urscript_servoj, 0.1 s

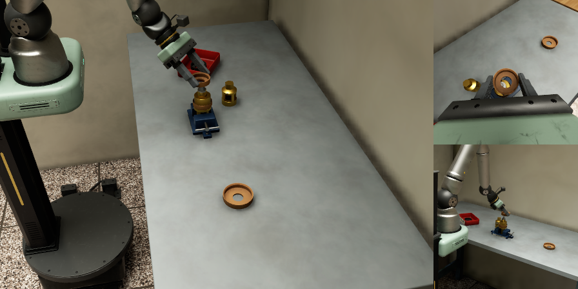R joints 17 21 10 142 -134 33 -21, 472 -137 167, 55 -42 -72, -61 -79 0, 55. Torso joints 551. Camera 306 -1209 833, 15 75 -64, 98 -20 0
servoj([0.3035, 0.3745, 0.1804, 2.4821, -2.3460, 0.5782, -0.3615])
rq_move(127)
set_torso([0.551])

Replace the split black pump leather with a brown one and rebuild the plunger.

servoj([0.2902, 0.4378, 0.2040, 2.4743, -2.3798, 0.6309, -0.3220])
rq_move(130)
